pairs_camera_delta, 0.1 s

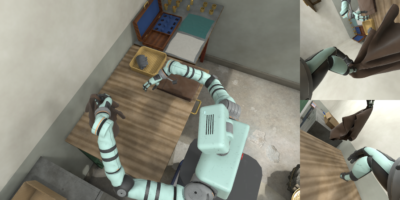R -3 -67 1340, -34 61 72, -85 12 -51, 43, tips 12 11 104, 18 68 105, 3 67 105. L -238 -6 995, -69 -31 66, -64 68 -36, 1, tips 13 -29 105, 18 -42 105, 5 -43 106. Base. Camera 2148, -5 -50 -86

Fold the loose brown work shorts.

R: position x=+0 y=+0 z=+0 grip=+1 thumb thumb_x=+0 thumb_y=+0 thumb_z=+0 | L: position x=+1 y=+0 z=-2 rotation rx=+0.1 ry=-0.1 rz=+0.1 grip=-1 thumb thumb_x=+4 thumb_y=-36 thumb_z=-20 index index_x=-2 index_y=+23 index_z=-13 middle middle_x=-1 middle_y=+14 middle_z=-8 | base forward=+0 left=+0 turn_left=+0.0
